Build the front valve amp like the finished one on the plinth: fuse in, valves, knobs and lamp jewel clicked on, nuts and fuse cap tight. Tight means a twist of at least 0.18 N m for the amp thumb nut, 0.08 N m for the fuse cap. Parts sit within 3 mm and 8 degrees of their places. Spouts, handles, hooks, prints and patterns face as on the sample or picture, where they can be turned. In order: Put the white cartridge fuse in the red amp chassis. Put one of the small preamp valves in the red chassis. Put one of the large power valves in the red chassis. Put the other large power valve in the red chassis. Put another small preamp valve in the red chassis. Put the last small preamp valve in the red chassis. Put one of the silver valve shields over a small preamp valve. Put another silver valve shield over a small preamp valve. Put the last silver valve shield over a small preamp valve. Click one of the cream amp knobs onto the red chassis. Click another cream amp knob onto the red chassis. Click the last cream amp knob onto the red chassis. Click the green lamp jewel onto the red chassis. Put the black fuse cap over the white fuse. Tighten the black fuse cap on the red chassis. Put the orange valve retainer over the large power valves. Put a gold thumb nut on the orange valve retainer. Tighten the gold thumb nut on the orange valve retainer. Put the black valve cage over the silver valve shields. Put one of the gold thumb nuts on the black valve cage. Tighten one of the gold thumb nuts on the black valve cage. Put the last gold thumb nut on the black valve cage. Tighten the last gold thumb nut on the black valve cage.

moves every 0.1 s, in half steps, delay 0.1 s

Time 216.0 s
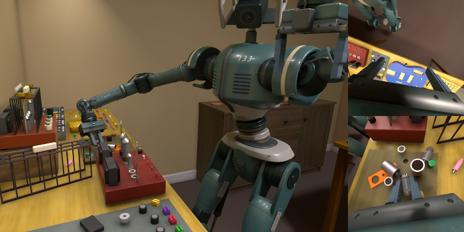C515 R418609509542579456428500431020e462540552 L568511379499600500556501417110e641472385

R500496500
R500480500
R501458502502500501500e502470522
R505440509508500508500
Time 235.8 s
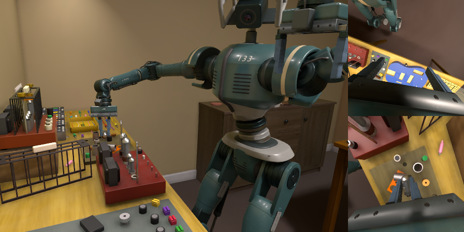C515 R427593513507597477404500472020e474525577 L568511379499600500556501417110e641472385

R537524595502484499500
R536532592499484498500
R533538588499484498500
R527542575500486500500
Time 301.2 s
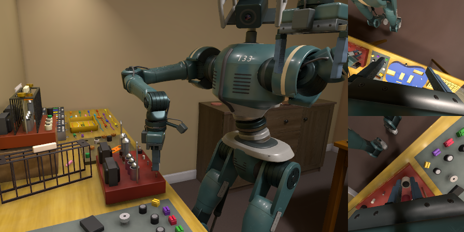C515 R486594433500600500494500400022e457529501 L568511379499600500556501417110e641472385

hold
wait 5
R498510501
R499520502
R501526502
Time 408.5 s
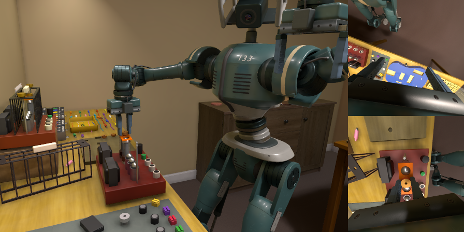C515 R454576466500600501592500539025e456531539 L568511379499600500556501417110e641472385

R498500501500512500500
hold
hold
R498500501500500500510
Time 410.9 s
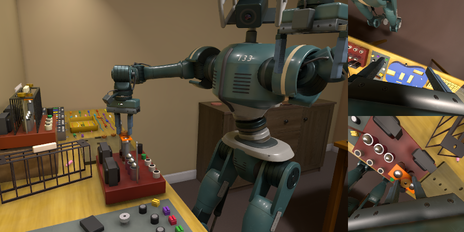C515 R454576466500600500400500501033e455527540 L568511379499600500556501417110e641472385

R500500500500392500500
R500500500500392500500
R500500500500390500500
R500500500500390500500
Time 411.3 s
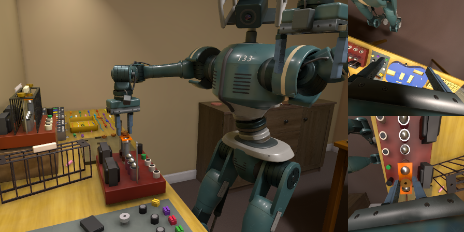C515 R454576466500600501429501430033e455526540 L568511379499600500556501417110e641472385

R500500500500390500500
R500500500500392500500
R500500500500392500500
R500500500500392500500
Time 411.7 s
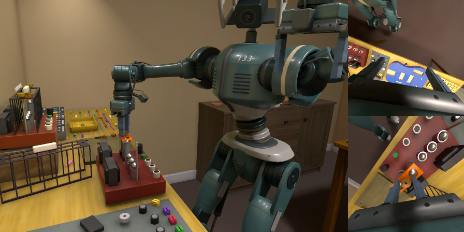C515 R454576466500600501499501400033e455526540 L568511379499600500556501417110e641472385

R500500500499390498500
R500500500499392498500e499488504
R500500500500392500500
R500500500501414502500
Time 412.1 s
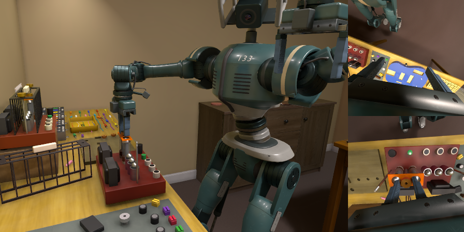C515 R454576466500600501570500429033e455524540 L568511379499600500556501417110e641473385

R500500500500456500500
hold
hold
R500500500500500500467
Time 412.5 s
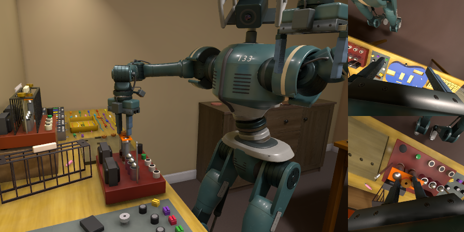C515 R454576466500600501588500452033e455524540 L568511379499600500556501417110e641473385

hold
hold
hold
R498500501500524500500
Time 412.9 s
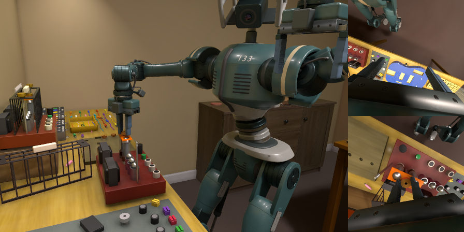C515 R454576466500600501588500452025e455524540 L568511379499600500556501417110e641472385

R498500501500564500500
R498500501500596500500
R498500501500606500500
R498500501500606500500
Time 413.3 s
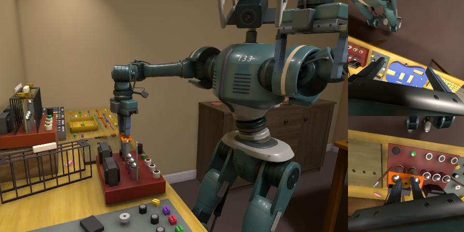C515 R454576466500600500556500417025e455525540 L568511379499600500556501417110e641472385

R498500501500608500500
R498500501502608499500
R498500501502606499500
R498500501502608499500
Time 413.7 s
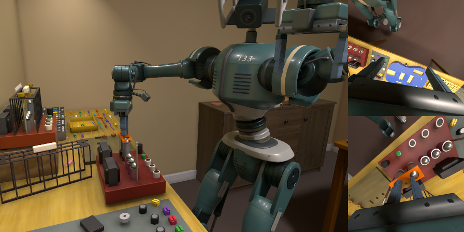C515 R454576466500600500482500402025e455526540 L568511379499600500556501417110e641473385

R498500501502608499500e499498498
R498500501502608499500
R498500501502608499500
R498500501502608499500
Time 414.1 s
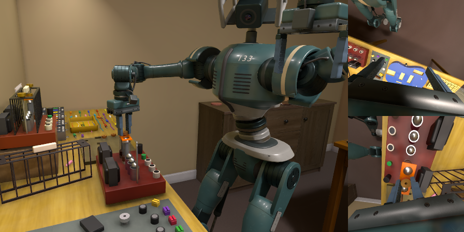C515 R454576466500600500419500442025e455527540 L568511379499600500556501417110e641472385

R498500501502606499500
R498500501502608499500
R498500501502608499500
R498500501500608500500e500498500
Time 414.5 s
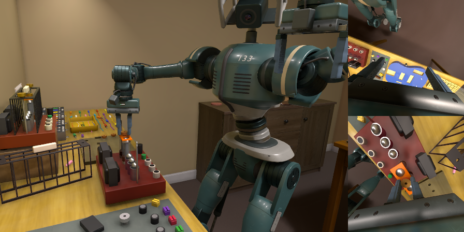C515 R454576466500600500401500515025e455528540 L568511379499600500556501417110e641472385

R498500501500608500500
R498500501500606500500
R498500501500608500500
R498500501500586500500
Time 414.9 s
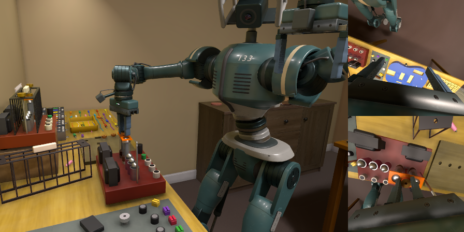C515 R454576466500600500438500579025e456528540 L568511379499600500556501417110e641472385

R500500500500546500500
hold
hold
R501500502500528500500
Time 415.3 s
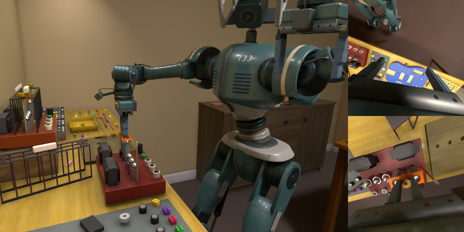C515 R454576466500600500465500594023e456528540 L568511379499600500556501417110e641472385

R501500502500554500500
R500500500500546500500
R498500501500522500500
hold
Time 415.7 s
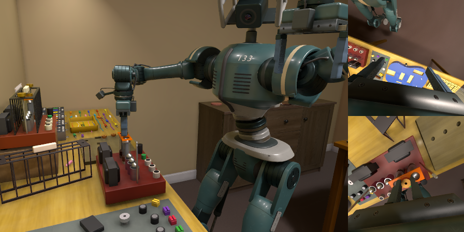C515 R454576466500600500489500599023e456529540 L568511379499600500556501417110e641472385

hold
R498500501500504500512
hold
R500500500
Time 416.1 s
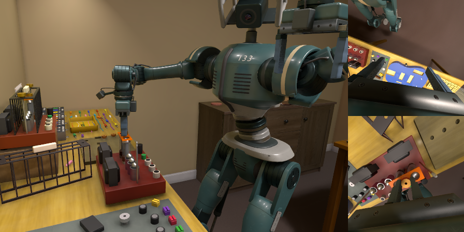C515 R454576466500600500490500600031e456529540 L568511379499600500556501417110e641472385

hold
R500490500
R498472499
R483458492501496502490
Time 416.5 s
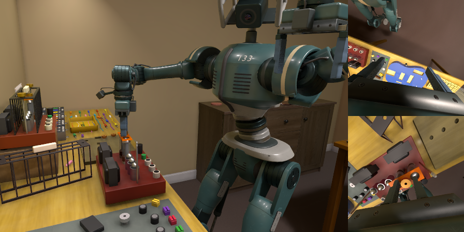C515 R454575466500600500491500600035e456528540 L568511379499600500556501417110e641472385

R460454482500488506500
R431462469497480513500
R408472461497474518500
R398482456497472518500
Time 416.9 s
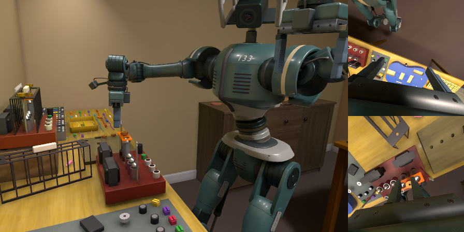C515 R443566462493600499481500598025e454524534 L568511379499600500556501417110e641472385

R394488455495470518500e494484458
R393496453493470519500e495484462
R392502456491470521500e498494463
R392510456491470519500
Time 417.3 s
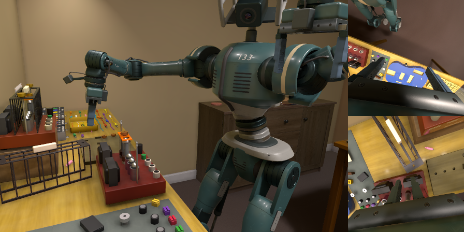C515 R421565452482598492461500592025e453522525 L568512379499600500556501417110e641472385

R394514455490470517500
R403524457490474517500
R417530463490478515500
R436536472493482512500
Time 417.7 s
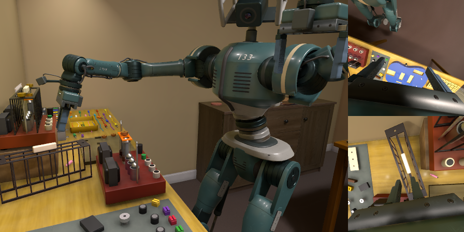C515 R400568443474595482443500582025e454523515 L568511379499600500556501417110e641472385

R460538482496488507500
R481532491497494505500
R493518496
R498508499
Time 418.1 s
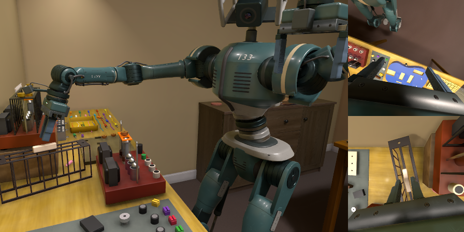C515 R393574440471593477437500578025e455526511 L568511379499600500556501417110e641472385

R500504500
hold
hold
hold
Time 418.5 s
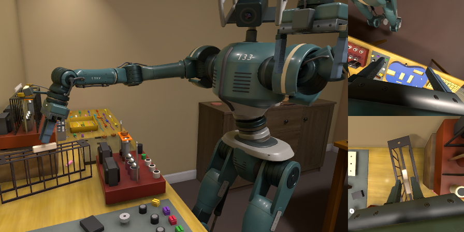C515 R393575440471593477437499578025e455526511 L568511379499600500556501417110e641472385

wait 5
R500514500
R498528499
R499536498
R500530500
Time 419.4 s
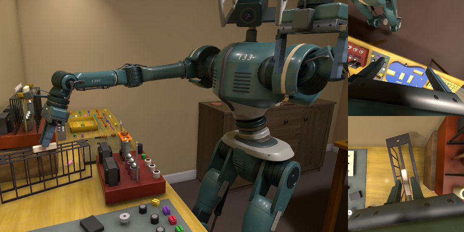C515 R392579440471593477437499578025e455528511 L568511379499600500556501417110e641472385

R501520502
hold
hold
R501500498500500500475
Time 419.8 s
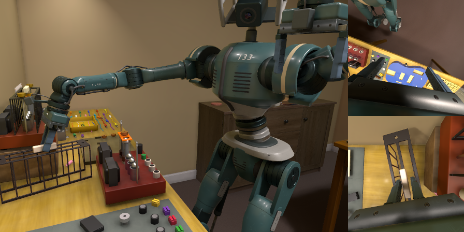C515 R392582440471593477437499578025e455529511 L568511379499600500556501417110e641472385

hold
R500500500
hold
R500496500
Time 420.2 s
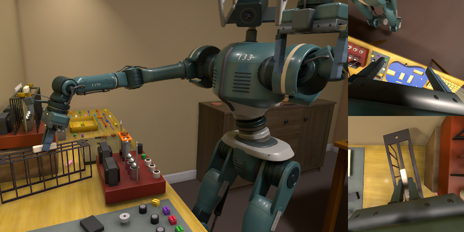C515 R392582440471593477437499578014e455529511 L568511379499600500556501417110e641472385

R500476500
R500450500
R499414498
R500392500
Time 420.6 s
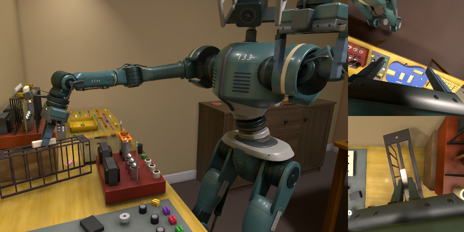C515 R393573440471593477437499578014e455525511 L568511379499600500556501417110e641472385

R502382501498498501500
R509386502498494501500
R531396506500484500500
R552404508500472500500
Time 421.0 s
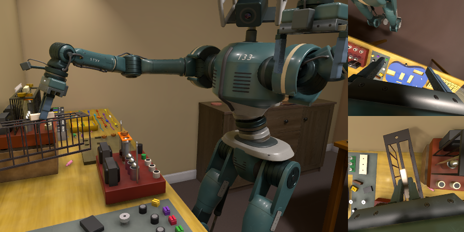C515 R395550440472593475433500574014e454515512 L568511379499600500556501417110e641472385

R565418511500464500500
R570430513498462501500
R574444512500460500500
R574450512500460500500
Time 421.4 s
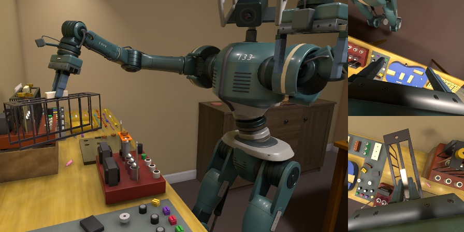C515 R409535443480593469416500554014e453511521 L568511379499600500556501417110e641472385

R574458512500460500500
R572462513500460500500
R574466512500460500500
R574468512499460498500
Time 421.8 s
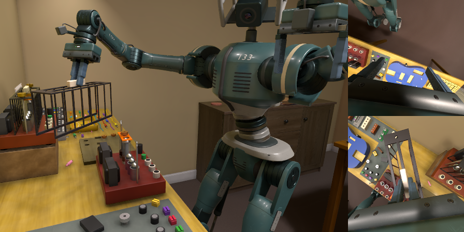C515 R425527446489593465404499528014e453509528 L568511379499600500556501417110e641472385

R574474512499460498500
R574478512500460500500
R574482510500460500500
R574486510500460500500
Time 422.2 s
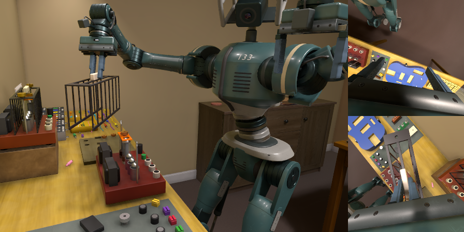C515 R440523448500593463400500499014e454509531 L568511379499600500556501417110e641472385

R572494513499460498500
R572502513499462498500
R566520513500464500500
R557538509500468500500
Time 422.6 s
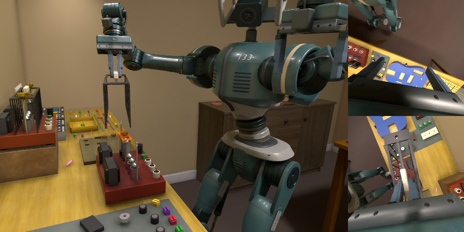C515 R455524451511593465404500471014e454511533 L568511379499600500556501417110e641472385

R537562506499480498500
R518580503499492498500
R504586501500498500500
R500578500
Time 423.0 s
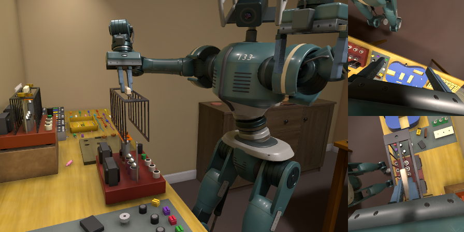C515 R460540451514593466407500462014e454519538 L568511379499600500556501417110e641472385

R500560500
R500540500
R500520500
R501508502
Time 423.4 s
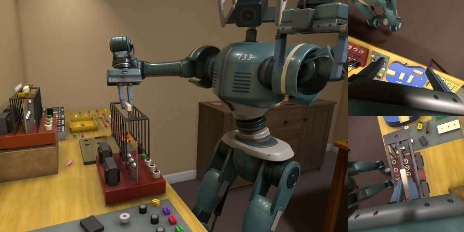C515 R460550451514593466407500462014e455524540 L568511379499600500556501417110e641472385

hold
R500500500
hold
R500498500
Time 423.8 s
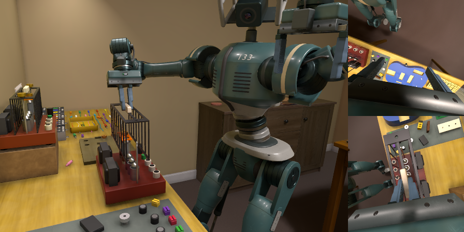C515 R460550451514593466407500462014e455524540 L568511379499600500556501417110e641472385

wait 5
R500518500
R500542500
R501558502e506518513
R501560502e506518513
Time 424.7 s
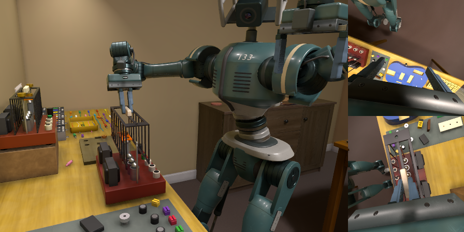C515 R460556451514593466407500462014e456527541 L568511379499600500556501417110e641472385

R500550500e505516509
R502538499
R500528500
R501524502
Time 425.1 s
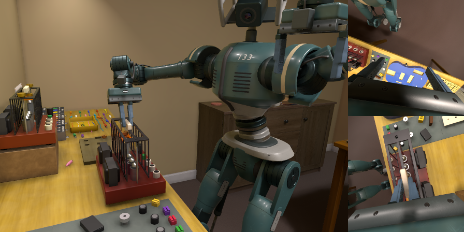C515 R460566451514593466408500462014e457530543 L568511379499600500556501417110e641472385

R500514500
hold
hold
hold
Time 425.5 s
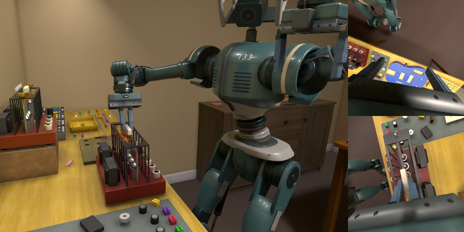C515 R460569451514593466407500462014e457531543 L568511379499600500556501417110e641472385

R501500502500500500510
hold
hold
R500500500
R500488500
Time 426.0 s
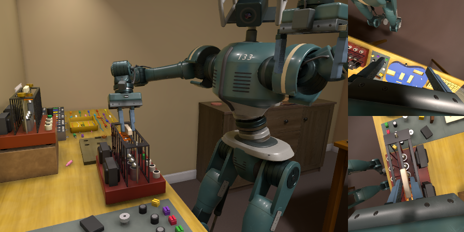C515 R460569451514593466408500462024e457531543 L568511379499600500556501417110e641472385

R500468500
R498454507500498500511
R493452521501494502500
R482464547504488505500
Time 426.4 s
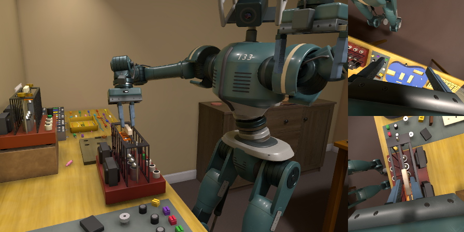C515 R460562452514593466408500461029e457528544 L568511379499600500556501417110e641472385

R472480577505480509500
R463494598506474513500
R462506608506470513500
R460516609508470512500
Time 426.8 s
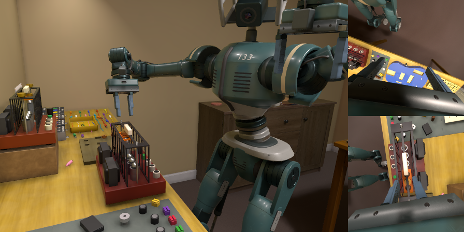C515 R454558469512595471415495448035e461525558 L568511379499600500556501417110e641472385

R460524609508470512500
R460526609508470512500
R462528608508470512500
R461532605509470510500
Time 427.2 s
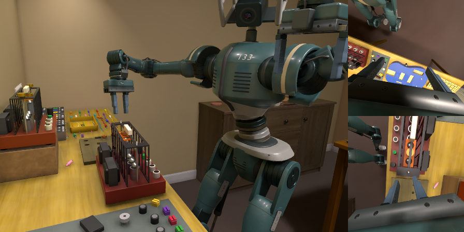C515 R446563492509597478429491430035e471522573 L568511379499600500556501417110e641472385

R459536605509470510500
R461538605509470510500
R463540604509470510500
R463542604508470508500
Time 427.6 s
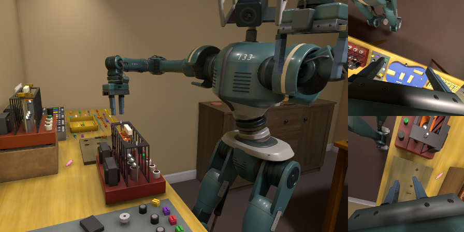C515 R437571514506599486446491416035e480518582 L568511379499600500556501417110e641472385

R462546602508470508500
R464550600508470508500
R465554597510472506500
R466558595510472506500
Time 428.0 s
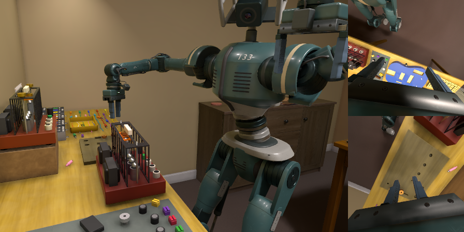C515 R430581535503600493466494406035e485516586 L568511379499600500556501417110e641472385

R465564591510474506500
R471568581507476504500
R477570565505482505500
R483564544505486503500
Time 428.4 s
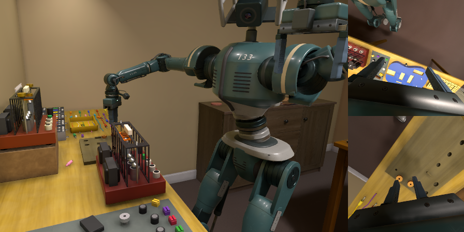C515 R423594554501600499483499401035e485516586 L568511379499600500556501417110e641472385

R492554523
R496538507
R499520502
R500506500
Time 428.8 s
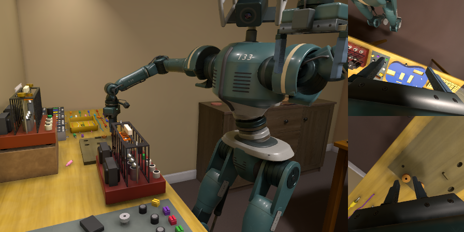C515 R421604558501600501488501401035e483519585 L568511379499600500556501417110e641472385

R500502500
hold
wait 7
R500510500500502500500
R500520500500504500500
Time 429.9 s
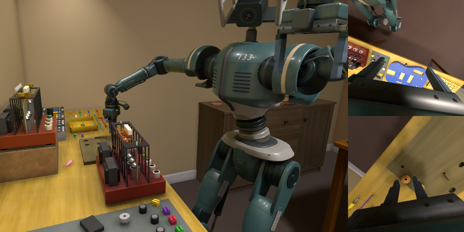C515 R421605558500600501488501401035e483519585 L568511379499600500556501417110e641472385

R500526500
R500522500
R500514500
R500504500
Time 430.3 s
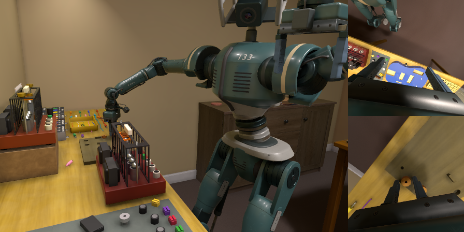C515 R421609558500600501486501401035e482521584 L568511379499600500556501417110e641472385

hold
R500498500500500500465
R500500500
hold
